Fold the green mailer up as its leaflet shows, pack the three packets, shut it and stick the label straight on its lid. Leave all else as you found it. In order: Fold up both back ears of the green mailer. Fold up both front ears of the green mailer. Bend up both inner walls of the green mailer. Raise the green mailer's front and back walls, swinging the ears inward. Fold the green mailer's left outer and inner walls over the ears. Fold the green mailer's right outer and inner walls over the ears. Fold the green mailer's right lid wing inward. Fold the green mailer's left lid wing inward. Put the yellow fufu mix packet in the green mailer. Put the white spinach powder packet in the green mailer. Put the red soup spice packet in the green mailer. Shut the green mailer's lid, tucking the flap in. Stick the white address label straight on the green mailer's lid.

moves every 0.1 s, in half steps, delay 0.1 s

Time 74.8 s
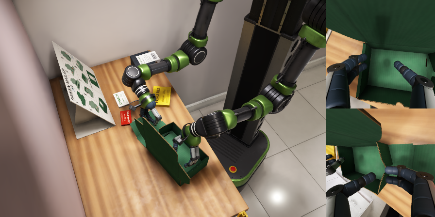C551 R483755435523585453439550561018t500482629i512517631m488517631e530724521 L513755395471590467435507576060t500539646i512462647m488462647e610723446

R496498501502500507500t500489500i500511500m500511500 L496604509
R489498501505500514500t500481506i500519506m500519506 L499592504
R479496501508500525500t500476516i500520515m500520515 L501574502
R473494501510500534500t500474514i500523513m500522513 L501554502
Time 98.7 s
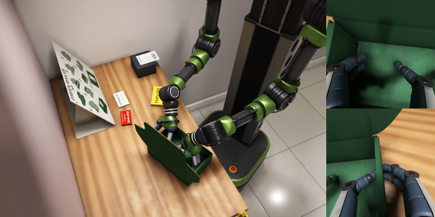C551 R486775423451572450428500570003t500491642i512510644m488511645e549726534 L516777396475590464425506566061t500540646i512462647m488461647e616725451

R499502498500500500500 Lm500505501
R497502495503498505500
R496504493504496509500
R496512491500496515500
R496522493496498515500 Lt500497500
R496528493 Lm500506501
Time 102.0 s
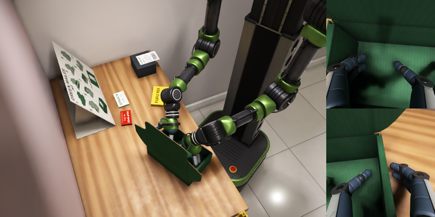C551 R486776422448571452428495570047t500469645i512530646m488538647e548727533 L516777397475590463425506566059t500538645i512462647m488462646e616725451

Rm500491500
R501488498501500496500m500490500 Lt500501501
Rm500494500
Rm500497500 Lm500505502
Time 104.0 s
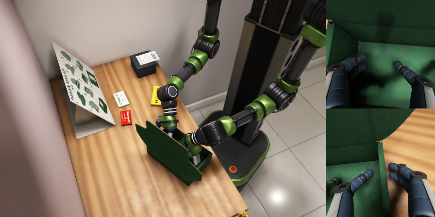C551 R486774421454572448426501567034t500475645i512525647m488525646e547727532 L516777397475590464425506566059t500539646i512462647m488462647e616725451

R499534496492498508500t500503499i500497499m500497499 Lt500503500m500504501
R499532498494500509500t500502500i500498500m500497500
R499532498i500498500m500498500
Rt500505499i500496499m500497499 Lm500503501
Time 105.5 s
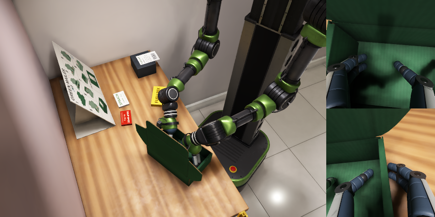C551 R486776421452570447426500567036t500473646i512526646m488526647e548727533 L516777397475590464425506566059t500538646i512462647m488462646e616725451

R495442503510500492500m500501499
R495456503510500492500
Lt500505501
Lm500502502
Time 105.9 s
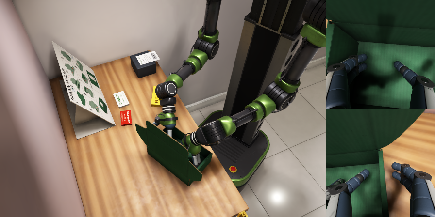C551 R485768421455573449425500567050t500466646i512533646m488533647e547727532 L516777397475590463425506566059t500539645i512462647m488462646e616725451

hold
hold
hold
R501476502492500498500t500492500i500508500m500509500 Lt500505501
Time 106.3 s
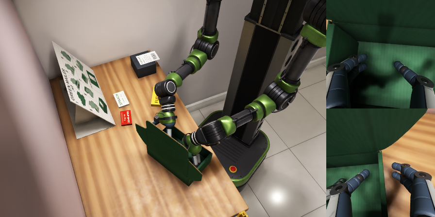C551 R485766422455574450425500567050t500466646i512533646m488533646e546726531 L516777397475590463425506566059t500539645i512462647m488462646e616725451

R504450509482500497500t500489500i500511500m500511500
R501422519472498495500 Lm500501501
R497410526468494496500m500505500
R492422529468484502500
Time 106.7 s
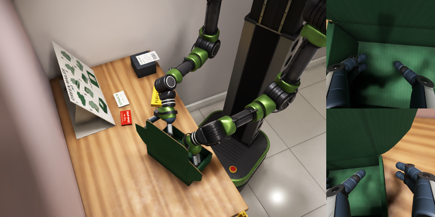C551 R485761423456571445425505566068t500457646i512542646m488542646e548726533 L516777397475590463425506566059t500539645i512462647m488462646e616725451

R492444529473474507500 Lm500501502
R490464528476466512500 Lt500506501
R488474528477460515500
R486478529477458517500
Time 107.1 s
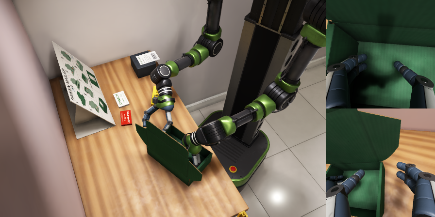C551 R484749428463560429417513554071t500455646i512544646m488544647e551726536 L516777397475590463425506566059t500539645i512462647m488462646e616725451

R482480530477458517500
R480480530479458517500
R478482529479458517500
R476484527479458517500 Lm500500501
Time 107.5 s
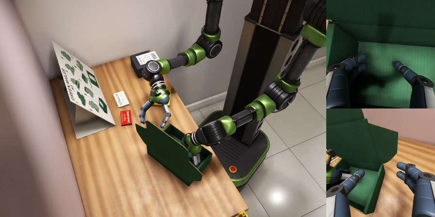C551 R482746432476547415406510532072t500455646i512544646m488544647e550726534 L516777397475590463425506566059t500539645i512462647m488462647e616725451

R475488524479458517500 Lt500506501
R474490520479460517500
R472490511479460515500
R460488485484468512500 Lt500507501
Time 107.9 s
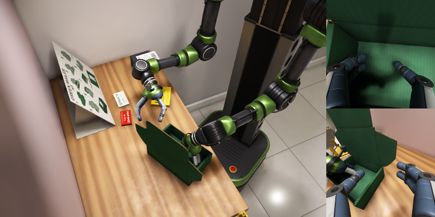C551 R479743436490537408401504513072t500455646i512544646m488544647e543726530 L516777397475590464425506566059t500538645i512462647m488462646e616725451

R449484458490478508500 Lm500500502
R447486436495488505500
R458490425
R495496424
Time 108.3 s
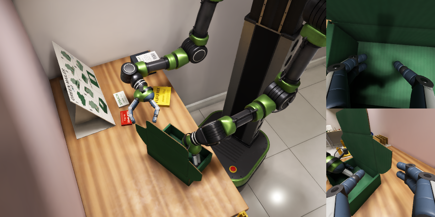C551 R472741431502529404400499498072t500455646i512544646m488544647e531725524 L516777397475590464425506566059t500538646i512462647m488462646e616725451

R532498432 Lt500508501
R548500459
R548500490
R543502516
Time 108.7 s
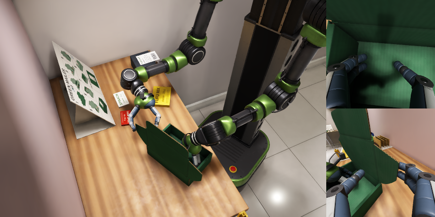C551 R475740421502530405400499497072t500455646i512544646m488544647e528724520 L516777397475590464425506566059t500539646i512462647m488462647e616725451

R544504530
R550504532
R554504529
R559504518m500497500 Lt500508501
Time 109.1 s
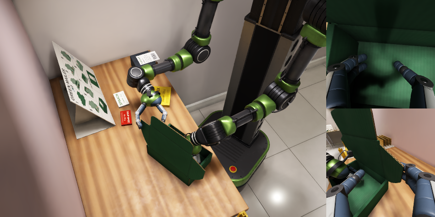C551 R481741425502530405400499498073t500455646i512544646m488546646e535725524 L516777397475590464425506566059t500539646i512462647m488462647e616725451

R562504506m500495500
R561500489m500493500
R559498474 Lm500499501
R550494459m500493501
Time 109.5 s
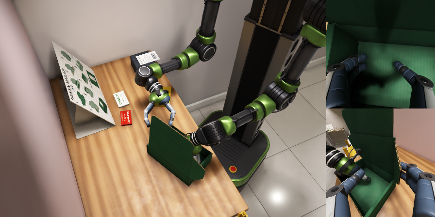C551 R490741427502530405400499498074t500455646i512546646m488547646e542726529 L516777397475590464425506566059t500539646i512462647m488462647e616725451

R540492449i500496501
R530492442m500496500 Lt500509500
R519494435i500494501m500499500
R512496433i500492500m500502500
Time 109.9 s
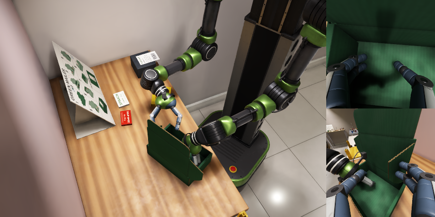C551 R497740420502530404400499498073t500455646i512549647m488540647e544726529 L516777397475590464425506566059t500538645i512462647m488462646e616725451

R504500431i500491500m500503500
R493504432m500503500 Lt500510501m500499502
R486506434i500495500
R482508442
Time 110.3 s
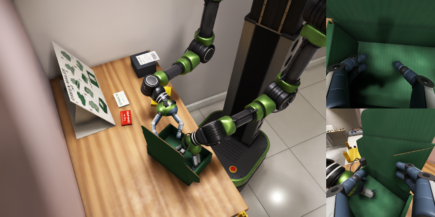C551 R498739410502529404400499498070t500455646i512541647m488543647e540726525 L516777397475590463425506565060t500539645i512462647m488462646e616725451

R483508454i500499500
R495502486i500502500
R509498519i500504500
R519494555i500504500
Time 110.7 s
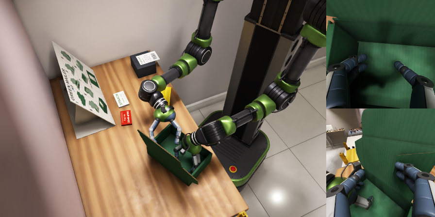C551 R496740404502529404400499498069t500455646i512540647m488543647e536725520 L516777397475590463425506565060t500539645i512462647m488462646e616725451

R516496581m500502500 Lm500498502
R501502598i500503500m500501500 Lt500509501
R482506599i500503500
R464508582i500503500
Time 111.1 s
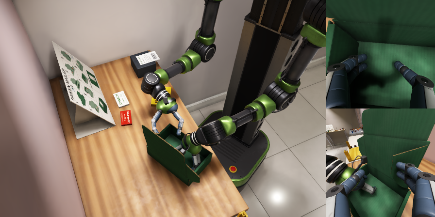C551 R498739416502530404400499498071t500455646i512543647m488544647e541726527 L516777397475590463425506565060t500539646i512462647m488463647e616725451

R456508559 Lm500497501
R462504533i500501500
Ri500499500
R488502505
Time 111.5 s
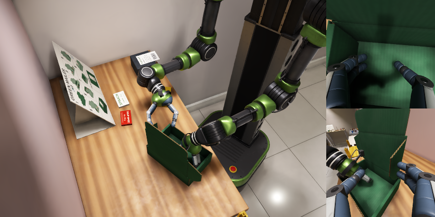C551 R492740426502529404400499497072t500455646i512545647m488544647e543726529 L516777397475590464425506565060t500539646i512462647m488462646e616725451

hold
hold
hold
R516504517t500504500i500496500m500496500 L506512502
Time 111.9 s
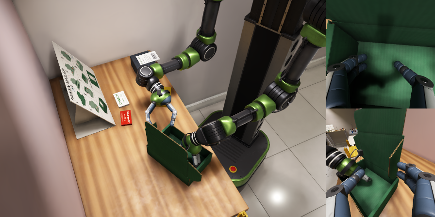C551 R492740426502529404400499497072t500455646i512544647m488544647e543726529 L516777397475590464425506566060t500539646i512462647m488462646e616725451

R534506534502502501500t500505500i500495500m500495500 L506490502
R551512540507506498500t500505500i500495500 L506468502t500509500
R561516535514512495500t500504500 L501444502t500511499i500495500m500492501
R557516519522520494500t500513498i500490499m500490499 L490424514499500504500t500504499i500494500m500493500
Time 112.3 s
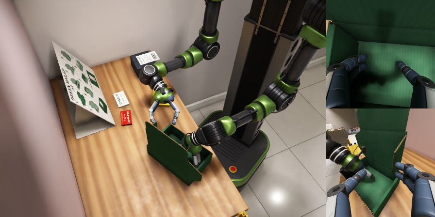C551 R496742430501531405400499499063t500460646i512540647m488540647e547727532 L516775397476591465425505566069t500547646i512462647m488460648e616725451

R546514506529526491500t500505499i500496499m500496499 L478418529t500498500m500496499
R536514491534530490500t500497500i500501500m500501500 L466406543498500508500t500495500m500500499
R528514480536532489500 L464394544497502510500
R528516474536534489500 L500394516494502515500
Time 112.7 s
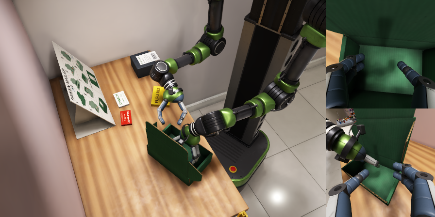C551 R503744431490546412401503513055t500464645i512536646m488536646e555726539 L513762401474590464425504566073t500547646i512457647m488456647e615725451

R526518472538534489500m500501500 L541404484491502520500
R528518472536534489500 L568430462489510526500
R526516472536534491500 L573452457486518529500
R520518470536534491500 L565470464484528531500
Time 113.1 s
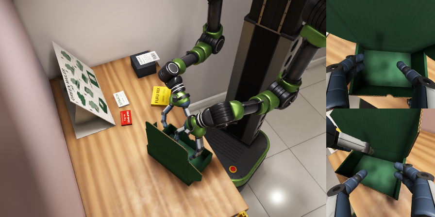C551 R506748427479563425405505531060t500461645i512538646m488538647e555726541 L517748399463585461427499568072t500545645i512456647m488456647e619725453

R514520469538534489500 L558480468483532533500
R503530464538534489500 L554486469483536533500
R495542457536534489500 L554488469483536535500
R482550450536534489500 L556490467481538534500
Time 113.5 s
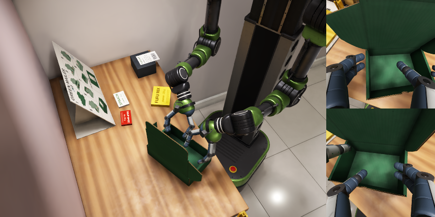C551 R508752422471578444412502548060t500461645i512538646m488538647e550726537 L526744394443573463440494580072t500545645i512456647m488456647e628726458

R472556449536534489500 L557490465481538534500
R467554452534530490500 L557490463481538534500
R469554461527526493500 L556490461481538534500
R473576468518516494500 L554492460480538536500
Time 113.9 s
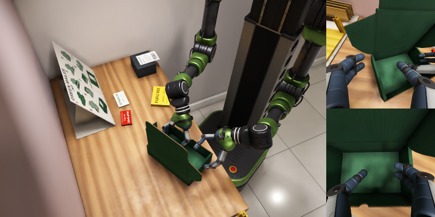C551 R503761415468588465422496562060t500461645i512538646m488538647e544726525 L534743388424558470458493591072t500545645i512456647m488456647e631727460

R479598478 L550492461482538537500
R487596488 L545494464483538535500
R493578496 L533496463483536533500
R498552499 L509494449485530527500
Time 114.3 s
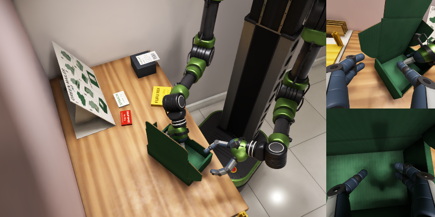C551 R500774411468591472425494566060t500461645i512538646m488538647e541725518 L541742382410540482479496598072t500545645i512456647m488456647e629726455

R500538500 L482492433489522520500
L455492428
L438496436
Rm500498501 L448498455
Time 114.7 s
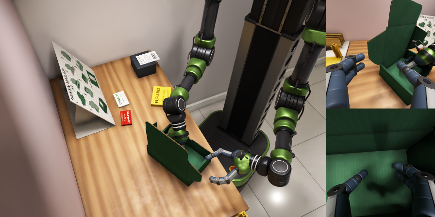C551 R500777411467590471425494566059t500462645i512538646m488540646e540725517 L539740373405529491491500600072t500545645i512456647m488456647e624724443

R498528506t500498501 L467500477
hold
Rt500497502m500496502
hold
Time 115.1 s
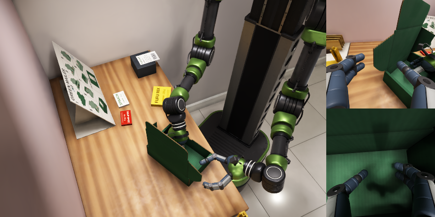C551 R500777411467590471425494566059t500462645i512538646m488540645e540725517 L533740369405529491491500600072t500545645i512456647m488456647e621723436

Rm500496502
Rt500496501m500496502
Rt500496501m500496502
Rm500495502 L497502497
L495502495
Rt500496501
hold
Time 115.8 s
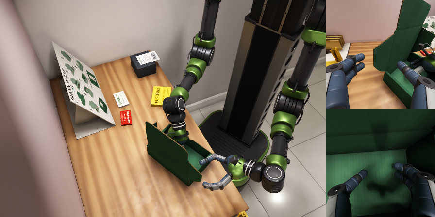C551 R500777411467590471425494566060t500462645i512538646m488539646e540725517 L533740369405529491491500600072t500545645i512456647m488456647e621723436

hold
hold
L474500522
Rt500495501m500495501 L455500544500502500500
L461502554
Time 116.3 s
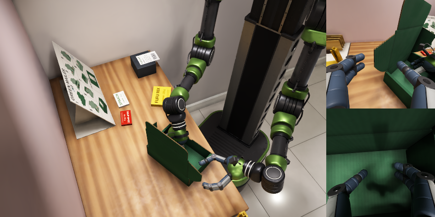C551 R500777411467590471425494566060t500462645i512538646m488539647e540725517 L532740369405529491491501600072t500545645i512456647m488456647e621723436

L483502547
L509502544
L525502546
L526504552
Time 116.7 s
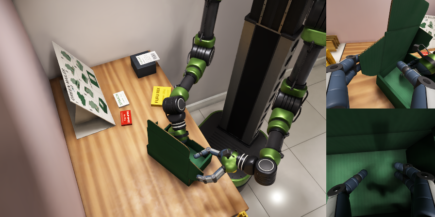C551 R500777411467590471425494566060t500461645i512538646m488538646e540725517 L529740377405529492492501600072t500545645i512456647m488456647e621724441

L522504558
L510504563
L498504564m500504500
L482500559m500506500
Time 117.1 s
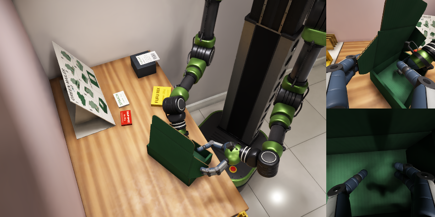C551 R500777411467590471425494566060t500461645i512538646m488538646e540725517 L532741384405529492492501600074t500545645i512456647m488452647e625726449

Rm500495501 L467498553m500507500
L453494544m500507500
Rt500495501 L442492532i500504500
L437492521
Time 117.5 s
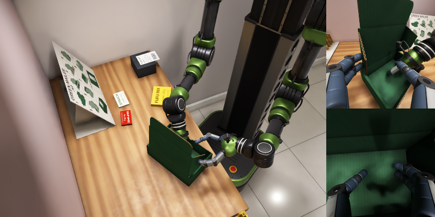C551 R500777411467590471425494566060t500461645i512538646m488538646e540725517 L530741393405529491491501600074t500545645i512453646m488455647e628726455

L433494511i500506500m500501500
Rm500494501 L431496502m500498500
L429500494i500508500m500497500
L432504484i500507501
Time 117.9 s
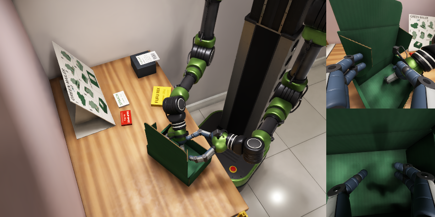C551 R500777411467590471425494566060t500461645i512538646m488538646e540725517 L522739396405529491491500600073t500545645i512453646m488459647e625726453

Rt500495501 L436506477
L445508475
Rt500495501 L458508479i500501500
L487504493i500498500
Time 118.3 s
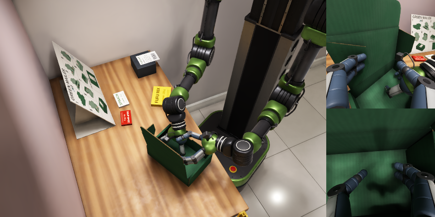C551 R500777411467590471425494566060t500461646i512538646m488538646e540725517 L512740395405529492492500600070t500545645i512460647m488456647e620725447

L518498511i500496500
L552494524
Rm500495502 L580494525
L596500513i500496500
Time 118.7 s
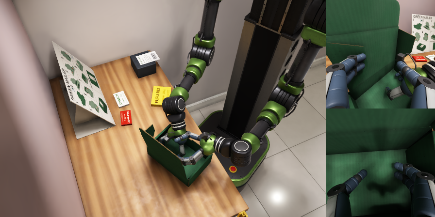C551 R500777411467590471425494566060t500460646i512538646m488538646e540725517 L511740395405529492492501600071t500545645i512459647m488456647e620725448

L600506496
L585508475i500497500
Rm500496501 L565508464
L538506467i500500499
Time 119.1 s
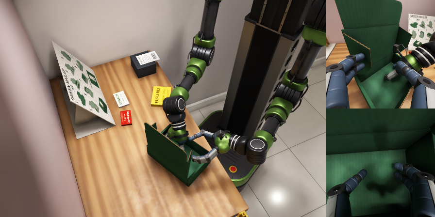C551 R500777411467590471426494566060t500460646i512538646m488537647e540725517 L524740396405529492492501600072t500545645i512456647m488456647e627726454

L518504478i500501500
Rt500496501
Rm500496501
hold
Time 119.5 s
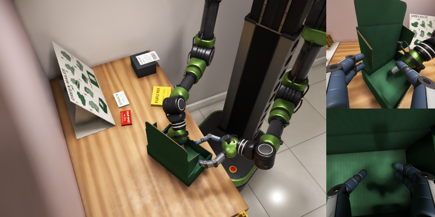C551 R500777411467590471425494566060t500460646i512538646m488538647e540725517 L531740392405529492492500600072t500545645i512456647m488456647e627726453

Rt500496500m500497501
L502502499
R501528504 L518502496
R501524504 L538502496
